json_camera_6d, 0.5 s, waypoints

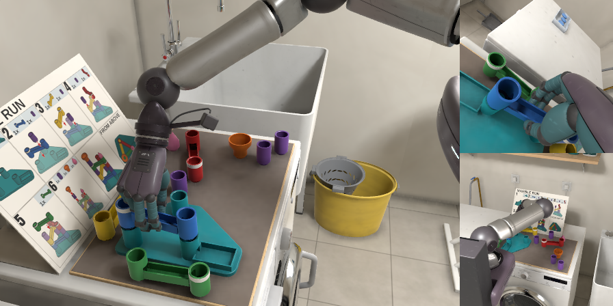R -135 120 805, 3 81 59, -25 58 -78, 20, tips 16 29 124, 24 64 125, 6 64 125, -10 43 56, -22 41 51. Base. Camera 1505, -2 -82 -57
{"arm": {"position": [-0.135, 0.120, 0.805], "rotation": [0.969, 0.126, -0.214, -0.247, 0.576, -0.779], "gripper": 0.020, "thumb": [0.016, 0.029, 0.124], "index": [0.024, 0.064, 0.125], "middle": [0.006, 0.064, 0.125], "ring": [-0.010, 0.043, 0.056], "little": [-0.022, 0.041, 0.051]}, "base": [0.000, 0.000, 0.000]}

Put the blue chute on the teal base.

{"arm": {"position": [-0.135, 0.128, 0.811], "rotation": [0.969, 0.126, -0.214, -0.247, 0.576, -0.779], "gripper": 0.006, "thumb": [0.017, 0.033, 0.123], "index": [0.024, 0.061, 0.125], "middle": [0.006, 0.061, 0.125], "ring": [-0.011, 0.042, 0.056], "little": [-0.021, 0.041, 0.051]}, "base": [0.000, 0.000, 0.000]}
